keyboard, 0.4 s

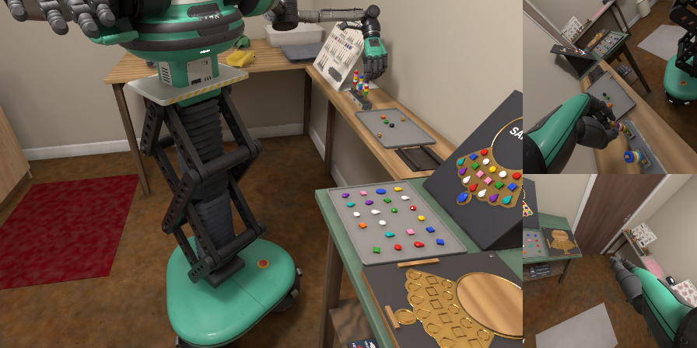R -226 71 418, 0 100 0, 70 0 -72, 30, tips 55 104 74, 27 143 97, 5 153 102, -18 145 97, -40 123 85. L 383 416 1274, 1 100 0, -3 0 100, 7, tips 17 -37 124, 21 -65 126, 4 -54 124, -12 -54 122, -28 -56 109. Base. Camera 1334, -2 55 84, 100 4 0

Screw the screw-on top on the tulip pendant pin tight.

R> x1 L> z18 thumb -1 9 0 index 0 -3 -1 middle 0 -11 1 ring 0 -11 0 little 0 -10 0
